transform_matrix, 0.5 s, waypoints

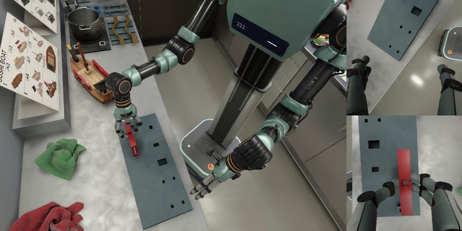R 626 -153 140, 14 31 -94, 92 -39 1, 16, tips 0 -15 145, 12 18 146, -12 18 147. L 558 203 210, 25 -21 -94, -97 -11 -23, 126, tips 0 75 145, 12 -74 147, -12 -74 147. Base. Camera 838 241 926, -43 -36 -83, -72 69 8
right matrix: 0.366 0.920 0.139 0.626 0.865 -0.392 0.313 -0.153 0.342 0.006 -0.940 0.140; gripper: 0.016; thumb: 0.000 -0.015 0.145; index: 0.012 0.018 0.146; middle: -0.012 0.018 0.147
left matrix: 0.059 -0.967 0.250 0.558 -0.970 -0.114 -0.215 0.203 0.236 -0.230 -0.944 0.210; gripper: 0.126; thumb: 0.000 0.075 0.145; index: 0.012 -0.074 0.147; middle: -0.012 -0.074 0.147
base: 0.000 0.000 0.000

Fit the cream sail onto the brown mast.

right matrix: 0.392 0.910 0.139 0.624 0.857 -0.416 0.306 -0.164 0.336 -0.001 -0.942 0.190; gripper: 0.001; thumb: 0.000 0.012 0.130; index: 0.012 -0.004 0.137; middle: -0.012 -0.004 0.137
left matrix: 0.059 -0.966 0.250 0.558 -0.970 -0.114 -0.214 0.203 0.235 -0.230 -0.944 0.210
